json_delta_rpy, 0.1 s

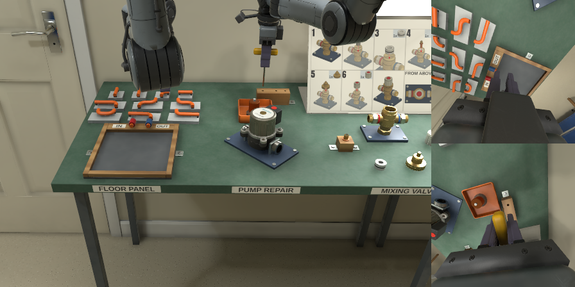R 492 -58 157, 0 1 -100, 100 -9 0, 21. L 299 240 168, 0 0 -100, -98 -20 0, 16. Base. Camera -767 89 701, 83 1 -56, 1 -100 0

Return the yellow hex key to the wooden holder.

{"right": {"position": {"x": 3.9, "y": -0.8, "z": -2.5}, "rotation": {"roll": 0.0, "pitch": 0.0, "yaw": 1.2}, "grip": 0.16}}
